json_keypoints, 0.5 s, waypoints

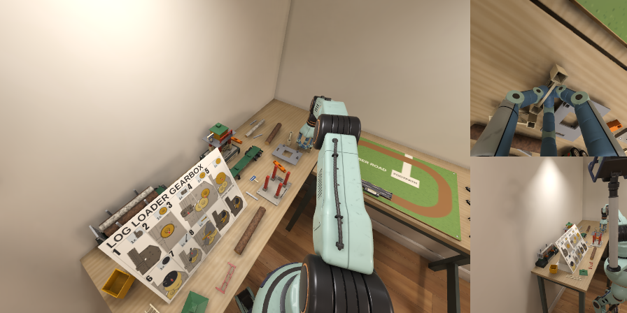R 487 -481 33, 0 0 -100, -42 91 0, 0, tips 0 -9 146, 6 4 146, -5 3 146. Base. Camera 42 174 719, 59 -31 -74, -46 -89 0
{"arm": {"points": [486.1, -481.3, 152.8, 490.9, -490.2, 32.8, 482.5, -472.0, 32.8], "thumb": [0.0, -8.9, 146.5], "index": [6.0, 3.9, 145.8], "middle": [-4.9, 3.2, 145.9]}, "base": [0.0, 0.0, 0.000]}

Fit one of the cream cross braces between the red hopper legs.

{"arm": {"points": [486.0, -481.0, 214.0, 490.8, -489.9, 94.0, 482.4, -471.7, 94.0], "thumb": [0.0, 2.0, 140.8], "index": [-6.1, -4.1, 137.3], "middle": [7.6, -4.3, 137.4]}, "base": [0.0, -0.1, 0.000]}
